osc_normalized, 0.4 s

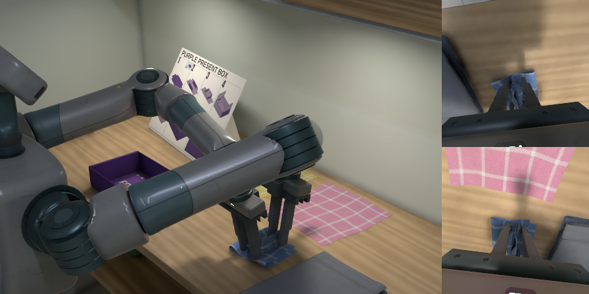R 631 -160 824, -16 3 -99, 0 -100 -3, 28. L 547 -157 823, 21 4 -98, 0 100 4, 32. Base. Camera -381 -1306 1754, 54 73 -41, 79 -61 -3

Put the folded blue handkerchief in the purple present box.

[-0.002, -0.077, 0.009, -0.087, -0.002, 0.000, 0.09, -0.001, -0.062, 0.007, -0.087, -0.004, 0.001, 0.10, 0.000, 0.000, 0.000]
